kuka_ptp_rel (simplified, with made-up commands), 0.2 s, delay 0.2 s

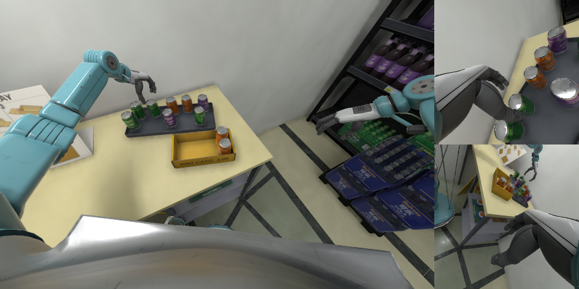R joints 54 53 -37 68 97 -87 -73, 499 -386 993, 0 0 -100, 24 97 0, 67, tips 15 6 125, 21 88 126, 4 88 125. L joints 61 38 -37 60 54 -64 -3, 645 379 996, 0 0 -100, -99 15 0, 67, tips 15 -6 125, 21 -88 125, 4 -88 125. Torso joints 374. Base. Camera 117 8 1419, 56 6 -83, 10 -99 0

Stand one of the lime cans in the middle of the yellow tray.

R: PTP_REL {A1 0.06, A2 -0.07, A3 -0.03, A4 -0.13, A5 -0.04, A6 -0.03, A7 -0.05}
L: PTP_REL {A1 0.06, A2 -0.09, A3 0.00, A4 -0.26, A5 0.02, A6 0.07, A7 -0.15}
L: GRIP(67.8)
